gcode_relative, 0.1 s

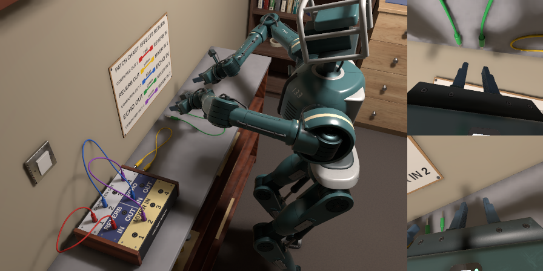R 497 -343 108, 71 -40 -58, -49 -87 0, 36. L 575 -168 78, 71 -40 -57, 49 87 0, 32. Base. Camera 306 1041 1078, 9 -72 -69, -99 -12 -1

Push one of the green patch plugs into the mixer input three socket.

T2 G91 G1 X0.9 Y-0.2 Z-8.5
